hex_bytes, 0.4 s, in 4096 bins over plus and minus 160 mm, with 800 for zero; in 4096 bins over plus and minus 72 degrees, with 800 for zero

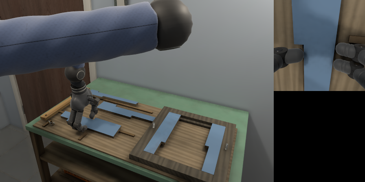R -214 618 852, 7 99 14, -44 15 -89, 50, tips 0 -37 160, 15 36 162, -15 35 162. Base. Camera 648, 1 47 88, 100 -1 0

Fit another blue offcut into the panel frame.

7FD7FA80B800800800AE480081A7F48007EA7F98007E77EE800800800
